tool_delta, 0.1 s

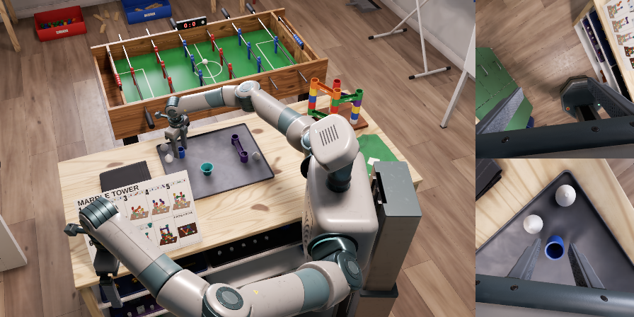R -288 1569 1575, 0 100 0, 47 0 89, 54. L -316 1109 653, 0 100 0, 3 0 100, 128. Base. Camera 1610, -1 72 70, 100 2 0

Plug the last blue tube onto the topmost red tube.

R501500511500500500500 L500500500500500500500 B500500500
